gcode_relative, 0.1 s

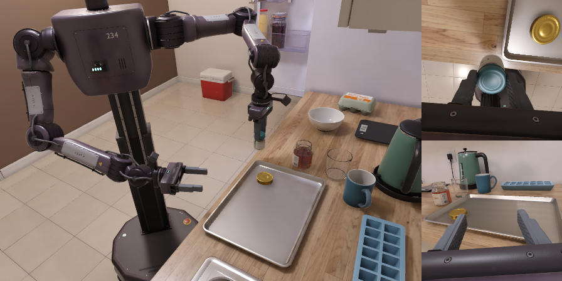R 443 236 88, 38 92 0, 92 -38 1, 73. L 288 493 124, 0 -1 -100, 72 -69 0, 42. Camera 1154 148 684, -83 15 -53, 22 97 -7

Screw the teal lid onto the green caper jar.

T1 G91 G1 X0.3 Y-0.4 Z0.1
T2 G91 G1 X-3.8 Y26.2 Z-0.9 A0.1 B0.0 C4.2 S32.5
